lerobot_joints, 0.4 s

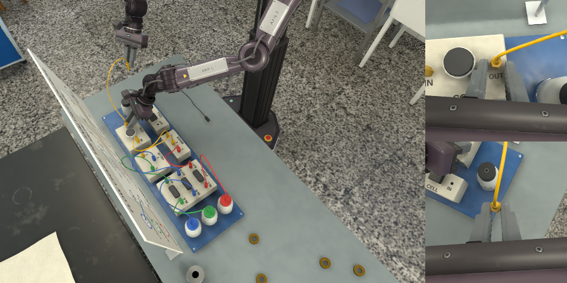R joints 28 28 -32 98 -61 -50 71, 564 -88 198, 48 28 -83, 50 -87 0, 11. L joints 43 16 -64 57 -17 -37 68, 679 63 71, 62 -11 -77, -18 -98 0, 20. Torso joints 920. Base. Camera 835 797 1046, -32 -42 -85, -80 60 1
{"right_j1.pos": 27.6, "right_j2.pos": 28.3, "right_j3.pos": -32.2, "right_j4.pos": 98.0, "right_j5.pos": -61.2, "right_j6.pos": -49.8, "right_j7.pos": 70.9, "right_grip.pos": 10, "left_j1.pos": 43.3, "left_j2.pos": 15.5, "left_j3.pos": -64.0, "left_j4.pos": 56.8, "left_j5.pos": -16.6, "left_j6.pos": -37.4, "left_j7.pos": 68.1, "left_grip.pos": 18, "t1.pos": 920.3, "forward.pos": 0.0, "left.pos": 0.0, "turn_left.pos": 0.0}

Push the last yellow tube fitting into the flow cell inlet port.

{"right_j1.pos": 27.7, "right_j2.pos": 27.5, "right_j3.pos": -33.1, "right_j4.pos": 97.5, "right_j5.pos": -60.0, "right_j6.pos": -50.4, "right_j7.pos": 70.3, "right_grip.pos": 0, "left_j1.pos": 41.4, "left_j2.pos": 20.5, "left_j3.pos": -61.2, "left_j4.pos": 68.0, "left_j5.pos": -20.3, "left_j6.pos": -43.2, "left_j7.pos": 70.3, "left_grip.pos": 25, "t1.pos": 920.3, "forward.pos": -0.2, "left.pos": 0.1, "turn_left.pos": 0.0}
